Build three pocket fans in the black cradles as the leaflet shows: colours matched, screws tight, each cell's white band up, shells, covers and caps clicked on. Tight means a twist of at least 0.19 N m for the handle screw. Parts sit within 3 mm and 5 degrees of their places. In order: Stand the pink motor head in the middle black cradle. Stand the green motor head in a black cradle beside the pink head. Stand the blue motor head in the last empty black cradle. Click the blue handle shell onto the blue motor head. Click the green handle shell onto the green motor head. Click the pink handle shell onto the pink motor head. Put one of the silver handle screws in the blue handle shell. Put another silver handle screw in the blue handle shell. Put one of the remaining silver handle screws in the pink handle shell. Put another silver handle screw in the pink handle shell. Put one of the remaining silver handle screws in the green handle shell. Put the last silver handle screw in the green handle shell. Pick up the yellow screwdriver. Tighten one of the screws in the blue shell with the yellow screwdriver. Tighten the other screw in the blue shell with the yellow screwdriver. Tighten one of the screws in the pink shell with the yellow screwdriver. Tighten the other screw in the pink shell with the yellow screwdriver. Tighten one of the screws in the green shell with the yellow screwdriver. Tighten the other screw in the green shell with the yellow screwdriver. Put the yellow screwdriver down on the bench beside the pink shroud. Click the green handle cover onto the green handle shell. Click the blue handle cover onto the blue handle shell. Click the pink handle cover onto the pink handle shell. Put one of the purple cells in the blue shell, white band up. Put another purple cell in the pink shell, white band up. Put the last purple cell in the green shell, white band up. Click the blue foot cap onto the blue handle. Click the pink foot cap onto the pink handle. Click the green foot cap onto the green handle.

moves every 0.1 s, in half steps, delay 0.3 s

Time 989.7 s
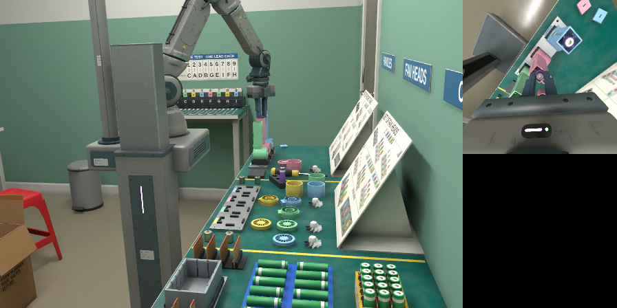C514 R529572700500600499583501555017e482450662

hold
hold
hold
R501482490500500500505
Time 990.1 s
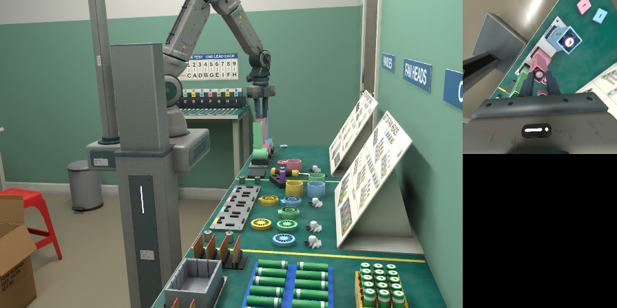C514 R529572700500600499583501555025e482450662

R503466475500502500500
R506470443500510500500
R510484414500516500500
R515494391500522500500
R516498383500526500500
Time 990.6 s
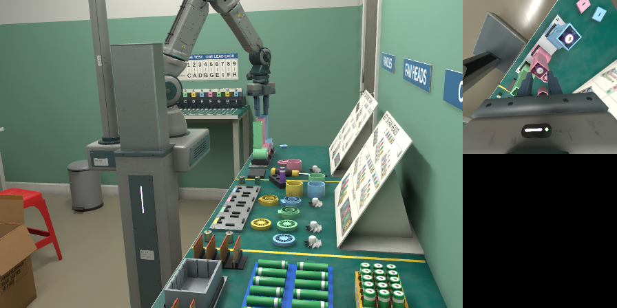C514 R530568697500600499584500555030e479447659

R513500381500530500500
R513500381500532500500
R513500381500534500500
R514504383500536500500
